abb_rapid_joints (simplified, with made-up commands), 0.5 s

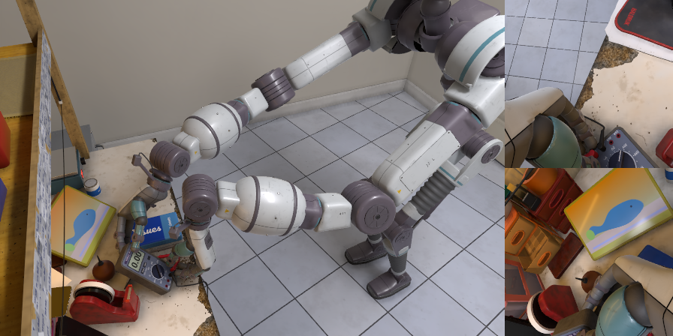R joints 93 3 -55 44 -130 45 -70, 1058 141 111, 31 87 -38, 60 -49 -63, 25, tips 22 34 153, 29 79 154, 6 80 154. L joints 77 10 -19 65 19 -100 158, 957 194 48, 62 -33 -71, 55 -46 69, 13, tips 21 -42 154, 30 -76 155, 6 -74 154. Torso joints 412. Camera 983 834 945, -26 -70 -67, -93 36 0
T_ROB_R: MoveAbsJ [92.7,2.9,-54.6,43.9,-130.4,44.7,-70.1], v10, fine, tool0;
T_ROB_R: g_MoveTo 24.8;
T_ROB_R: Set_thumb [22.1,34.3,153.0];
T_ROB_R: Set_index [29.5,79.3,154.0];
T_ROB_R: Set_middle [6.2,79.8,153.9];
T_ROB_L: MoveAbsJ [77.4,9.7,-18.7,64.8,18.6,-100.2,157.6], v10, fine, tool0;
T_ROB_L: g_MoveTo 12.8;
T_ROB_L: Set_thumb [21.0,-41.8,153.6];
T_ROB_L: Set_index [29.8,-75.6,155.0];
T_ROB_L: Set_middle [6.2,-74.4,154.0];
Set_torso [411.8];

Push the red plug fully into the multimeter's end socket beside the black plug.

T_ROB_R: MoveAbsJ [92.7,2.7,-54.8,43.4,-130.6,44.7,-70.0], v10, fine, tool0;
T_ROB_R: g_MoveTo 10.1;
T_ROB_R: Set_thumb [24.9,68.4,140.8];
T_ROB_R: Set_index [29.1,57.7,146.2];
T_ROB_R: Set_middle [5.9,69.6,149.6];
T_ROB_L: MoveAbsJ [77.1,10.0,-18.5,66.1,18.7,-101.2,157.6], v20, fine, tool0;
T_ROB_L: g_MoveTo 12.3;
T_ROB_L: Set_thumb [21.1,-42.0,153.6];
T_ROB_L: Set_index [29.8,-75.2,155.0];
T_ROB_L: Set_middle [6.2,-74.6,154.0];
